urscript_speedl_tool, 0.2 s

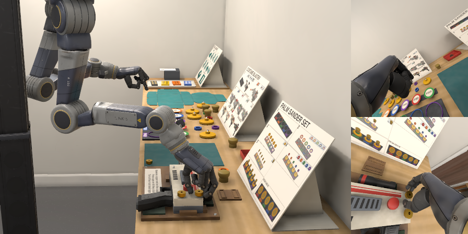R 74 552 1178, -1 100 0, 95 1 -30, 32, tips 15 24 124, 23 70 126, 7 71 125, -10 41 64, -21 39 59. L -122 395 1850, 64 76 3, -76 64 -3, 0, tips 21 -44 80, 17 -48 125, 6 -44 74, -10 -40 66, -22 -39 59. Base. Camera 614, 0 27 96, 100 -1 0

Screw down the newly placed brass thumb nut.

speedl(in_tool([-0.001, 0.000, 0.000, -0.02, 0.00, -1.56]), a=5) # right
rq_move(170) # right
set_thumb([0.000, 0.000, 0.000]) # right
set_index([0.000, 0.000, 0.000]) # right
set_middle([0.000, 0.000, 0.000]) # right
set_ring([0.000, -0.001, 0.006]) # right
set_little([0.000, 0.000, 0.000]) # right
speedl(in_tool([0.001, 0.001, -0.002, 0.00, 0.00, 0.00]), a=5) # left
rq_move(255) # left
set_thumb([0.000, 0.000, 0.000]) # left
set_index([0.000, 0.000, 0.000]) # left
set_middle([0.000, 0.000, 0.000]) # left
set_ring([0.000, 0.000, 0.000]) # left
set_little([0.000, 0.000, 0.000]) # left
set_base([0.000, 0.000, 0.00])
